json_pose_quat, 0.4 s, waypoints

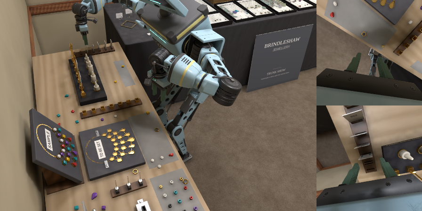R 431 -474 110, 1 1 -100, 19 98 1, 61. L 348 307 182, -1 0 -100, 16 -99 0, 48. Base. Camera 876 1131 1033, -39 -62 -68, -85 52 2
{"right": {"position": [0.431, -0.474, 0.110], "rotation": [0.003, 0.094, 0.996, 0.003], "gripper": 0.061}, "left": {"position": [0.348, 0.307, 0.182], "rotation": [0.001, 0.997, 0.082, -0.004], "gripper": 0.048}, "base": [0.000, 0.000, 0.000]}

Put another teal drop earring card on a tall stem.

{"right": {"position": [0.428, -0.485, 0.087], "rotation": [0.003, 0.095, 0.996, 0.002]}}
